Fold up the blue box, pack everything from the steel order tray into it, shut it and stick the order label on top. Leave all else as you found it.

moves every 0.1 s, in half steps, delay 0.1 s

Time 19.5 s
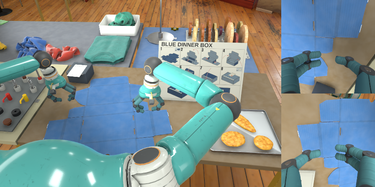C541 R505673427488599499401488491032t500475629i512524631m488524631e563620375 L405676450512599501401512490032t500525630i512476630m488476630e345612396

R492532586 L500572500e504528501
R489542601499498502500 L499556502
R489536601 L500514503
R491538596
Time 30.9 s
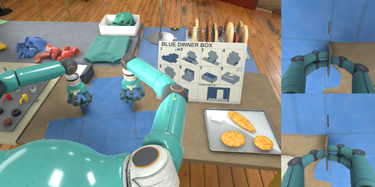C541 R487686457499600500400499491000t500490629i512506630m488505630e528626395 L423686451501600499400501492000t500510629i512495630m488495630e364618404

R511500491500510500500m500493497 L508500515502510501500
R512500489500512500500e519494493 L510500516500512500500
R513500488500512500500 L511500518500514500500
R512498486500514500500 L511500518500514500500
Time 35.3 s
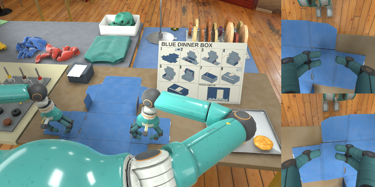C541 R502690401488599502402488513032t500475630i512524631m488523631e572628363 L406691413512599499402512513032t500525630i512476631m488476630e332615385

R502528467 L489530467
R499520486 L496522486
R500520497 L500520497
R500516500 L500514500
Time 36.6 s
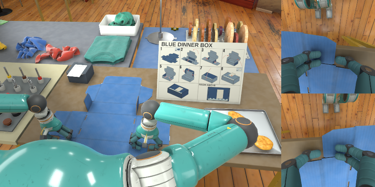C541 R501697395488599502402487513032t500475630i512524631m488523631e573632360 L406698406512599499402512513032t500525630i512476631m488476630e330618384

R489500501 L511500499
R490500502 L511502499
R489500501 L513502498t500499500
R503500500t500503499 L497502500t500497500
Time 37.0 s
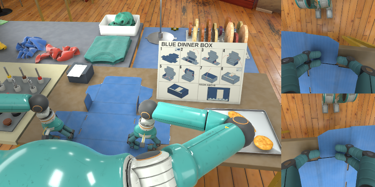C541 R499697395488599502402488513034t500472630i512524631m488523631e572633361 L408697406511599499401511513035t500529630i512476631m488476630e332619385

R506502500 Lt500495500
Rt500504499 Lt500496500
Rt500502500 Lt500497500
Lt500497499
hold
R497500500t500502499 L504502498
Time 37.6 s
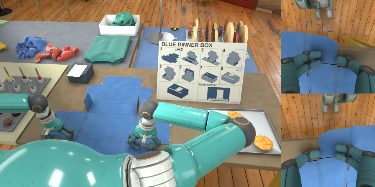C541 R499697395488599502402487513032t500474630i512524631m488523631e572633361 L407698406512599499402512513032t500525630i512476631m488476630e331619385

R494500500 L507500498498500499500
R493496502500500500500 L510498498
R494492500 L508492499
R494488500t500505499 L506488500t500496498
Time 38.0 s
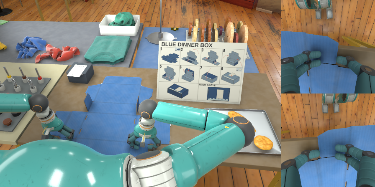C541 R499696395488599502402488513034t500472630i512524631m488523631e572633361 L407697406512599498402512513034t500527631i512476631m488476630e332619385

R494484500t500506498 L506484500500502497500t500495498
R494482500 L507480498t500494497
R492480501t500507497 L510478498
R492482501 L510482498t500493497
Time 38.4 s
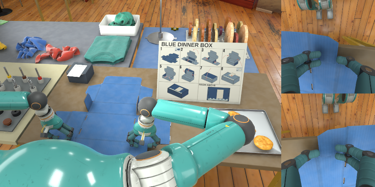C541 R498693395488599502402488513034t500472631i512524631m488523631e572632362 L408694406512599498402513513034t500527630i512476631m488476630e331617385

Rt500508497 L508490499
R494498500t500508497 Lt500493497
Rt500508497 Lt500492497
Rt500509497
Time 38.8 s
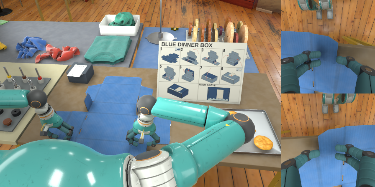C541 R498691395488599502402488513034t500473630i512524631m488523631e572631362 L408692406512599498402512513034t500527630i512476631m488476630e331616385

R492494501 L508494499t500492497
R487484502t500509497 L513484498
R482476503 L518476497t500492497
R476472503t500509497 L524472497t500492497
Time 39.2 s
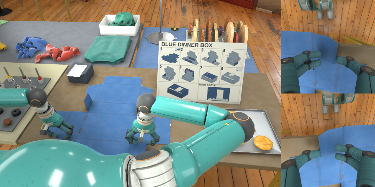C541 R497689396488599502402488514032t500474630i512524631m488523631e572630363 L409690406512599498402512513033t500526629i512476631m488476630e332616385

R470474503 L530472497498500499500
R465474504 L535474493
R459476504 L541476493t500494500
R456480504t500503501 L543480493t500497502
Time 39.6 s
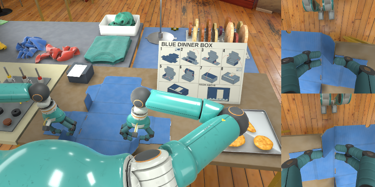C541 R492682396488599502402488513026t500480626i512524631m488523631e569628368 L414683405512599498402512513028t500521626i512476631m488476630e335614388

R454484505t500500503 L548484491
R451490505t500497503 L552488492t500502504
R449496506t500496503 L550496491t500504504
R452502506t500495503 L546502493t500505504
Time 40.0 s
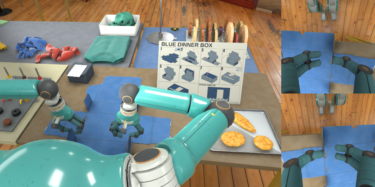C541 R481679398487599502402487513025t500481627i512524631m488523631e561629376 L425679404512599498402513513025t500518627i512476631m488476630e342614394

R458508506500500506500t500495503 L542508494498500493500t500506503e527508515
R465510504503500521500t500495503 L536512495497500479500t500506503
R470514503504500532500t500494502 L531514495496500468500t500507503
R473520503504500535500t500494502 L525518495495500464500
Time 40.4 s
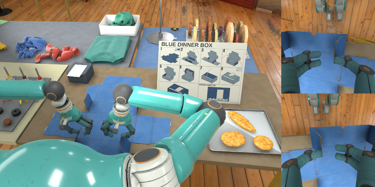C541 R472680399477597503403477513029t500478629i512524631m488523631e556632379 L434681403522597497403523513030t500523630i512476631m488476630e347616397

R475520505504500538500 L523518498496500462500t500504501
R479522503506500539500 L520522499496500462500t500502500
R483526501505502536500 L517526499496500465500t500501500
R486528501505500531500 L513528501496500468500t500499500
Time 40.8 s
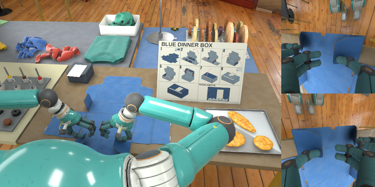C541 R467684399452587506413451511034t500473631i512524631m488523631e562641370 L439685402548587493414549512035t500528631i512476631m488476630e339624391

R490526502505500525500t500501500 L510524501497500473500t500499500
R492522503501500520500 L507522501497500482500t500499499
R493514502501500511500t500501499 L506516500498500490500t500499499
R497508500500500500500t500501499 L503508500500500500500t500499499
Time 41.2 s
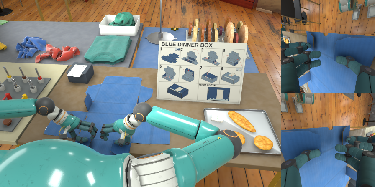C541 R464689400438578508423437510033t500473630i512524631m488523631e566648361 L442690402563577491423563511033t500527630i512476631m488476630e335632385

R501498498499500489500 L498498499501500511500t500499500
R508482497497500476500t500501500 L493482499503500524500t500499500
R520468496495500466500 L483468501504500532500
R531466495495500464500 L470466503504500535500
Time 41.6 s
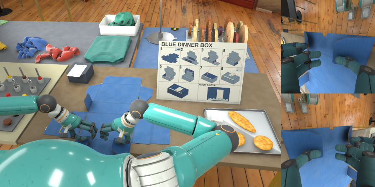C541 R466687399447585507416447511032t500475629i512524631m488523631e565646364 L440687402553585493416553512032t500525630i512476631m488476630e337630388

R541472496495500464500 L460472503505500536500e517448523
R549482495496500462500 L452482506505500536500e514452517
R553494493495500464500 L448496508504500538500
R551504494495500464500 L449506506504500538500
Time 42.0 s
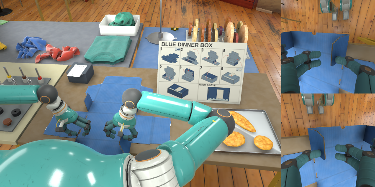C541 R476682398473596504405473513031t500475629i512524631m488523631e562636373 L430682403528596496405528513032t500525630i512476631m488476630e340619392

R542516486496500465500 L456516496504500535500
R525520469496500468500 L467520474503500530500
R512518465497500476500 L481518467503500521500
R503508479 L492510482502500513500
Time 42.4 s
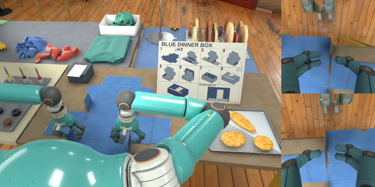C541 R484685393497600501401497513031t500475629i512524631m488523631e558632377 L421686400504600499401504514032t500525630i512476631m488476630e344616395

hold
hold
L500500500
hold
Rt500503500i500497500m500496499 L502500504t500498500i500502500m500502500
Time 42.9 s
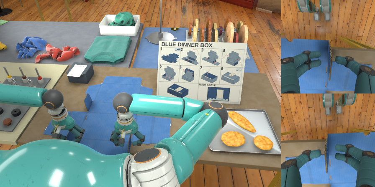C541 R484685392500600500401500513031t500475629i512524631m488523631e557633378 L421686399500600500401500514032t500525630i512476631m488476630e346616396

Rt500505500i500495500m500494499 L507496538t500498499i500502499
Ri500495500 L517492575500498500500t500498500i500502500
Rt500503500i500495500m500495500 L529494586t500499500i500501500
Rt500503500i500495500m500495500 L544500578
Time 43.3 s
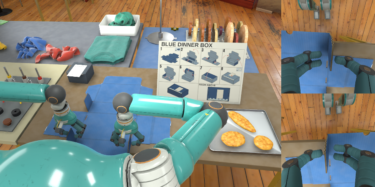C541 R484685392500600500401500513023t500479630i512520631m488519630e557633378 L422685407500600500401500513029t500523629i512478630m488478630e348616398

Ri500495500m500495500 L562504562
Rt500503500i500495500m500495500 L579506550e582506531
Rt500504500i500495500m500495500 L588510542e588506526
Rt500504500i500495500m500495500 L586514538e588512521
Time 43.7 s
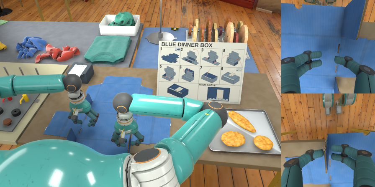C541 R484685392500600500401500513015t500482630i512514631m488513630e557633378 L435686422500600499401500513028t500523629i512478630m488478630e363618404

Rt500504500i500495500m500495500 L567536527
R500502500t500504500i500495500m500495500 L542560516
Rt500505500i500495500m500495500 L520554507
Rt500505500i500496500 L507534501
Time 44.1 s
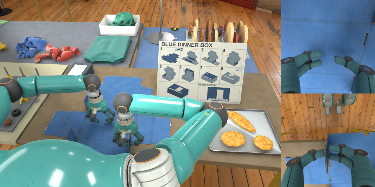C541 R484686392500600500401500513004t500487630i512508631m488507631e557633378 L450694428499600499401500513028t500523629i512478630m488478630e379623407

Rt500500499i500500499m500499500 L500522500
Rt500501497i500499498m500498498 L498520499
Rt500503496i500497497m500497497 L498522499
Rt500505497m500496497
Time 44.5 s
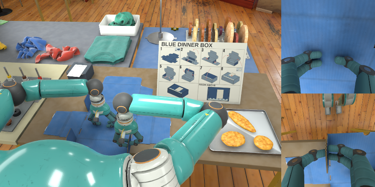C541 R484685392500600500401500513001t500488630i512506630m488506631e557632378 L451698428500600500401500513028t500523628i512478630m488478630e380626407

Ri500497499m500497498 Lt500500501
Rm500496498 Lt500498500i500501500m500502500
Ri500497499 Lt500496500i500503500m500503500
hold
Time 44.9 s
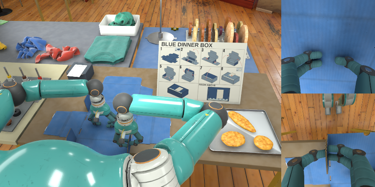C541 R484686392500600500401500513000t500489629i512506630m488505630e557633378 L451698428500600500401500513027t500523627i512479629m488479629e380626407

hold
L496522499t500498501i500502501m500502501
L494524500
L494524500t500500502m500501501
L493526499499498502500i500500502m500500502
Lt500501503i500499502m500499502
Lt500502503
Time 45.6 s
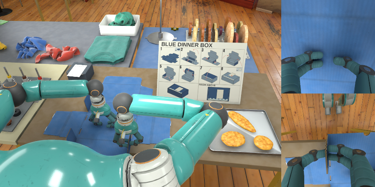C541 R484686392500600500401500513000t500489629i512505630m488505630e557633378 L452699428501600501401501513022t500520626i512481628m488481628e380627407

Lm500498502
Li500498503
R500498506t500507497i500495498m500494497
R499496513498498499500t500510495i500493497m500491495 Lt500503504m500498503
R500492518t500510494i500493496
R502492523497500500500i500492496m500491494
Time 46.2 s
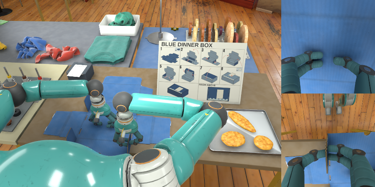C541 R484685392500600499401500512000t500490629i512505630m488505630e557632378 L452699428501600501401501513022t500520626i512481628m488481628e380627407

R502490528494500500500
R504490532494500500500 L493528499
R504490538492500501500
R506492545485500502500
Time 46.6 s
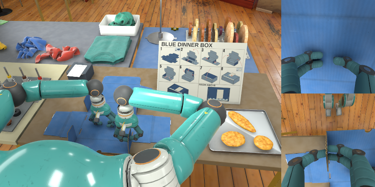C541 R485683397500600495401500512000t500490629i512505629m488505631e556631379 L452699429501600501401501512022t500520626i512481628m488481628e380627407

R506496551482500503500
R505502552480500501500
R506510551482500503500
R506516548485500502500
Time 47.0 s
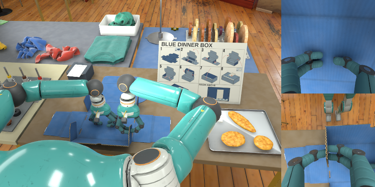C541 R486682405498598480401500512000t500490629i512505629m488505631e552630382 L452699429501600501401501512022t500520626i512481628m488481628e380627407

R506522545490500499500
R504528541496502499500
R504532535t500509495i500493497m500490493
R503534530
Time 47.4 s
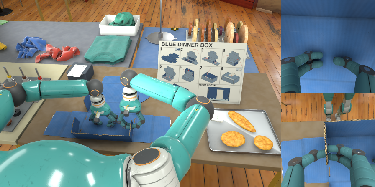C541 R487686414497596473401500512000t500490628i512505629m488505631e548632385 L452699429501600501401501512022t500520626i512481628m488481628e380627407

R503532521
hold
R500512506
R500508503
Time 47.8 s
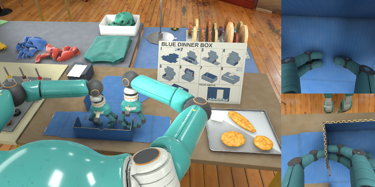C541 R487690417497596474401500512000t500490628i512505629m488505631e546634385 L452699429501600501401501512022t500520626i512481628m488481628e380627407

hold
Rt500506497i500496498m500493495
Rt500501500i500499500m500498499
R500504503t500499500i500501500m500501500
R500502503502500501500t500497500i500502500m500502500
R505496510507500501500t500497500i500504500m500504500
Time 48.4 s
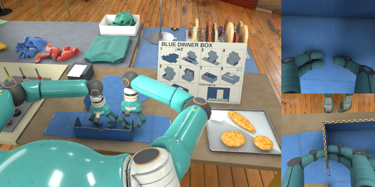C541 R487690417497596474401500512000t500489629i512506630m488506631e546634385 L452699429501600501401501512022t500520626i512481628m488481628e380627407

R516486527520500501500t500495500i500507500m500507500e522480493
R531478538530502502500t500487502i500516501m500516500
R557482526527502505500t500489501i500515501m500515500
R579490510520502507500
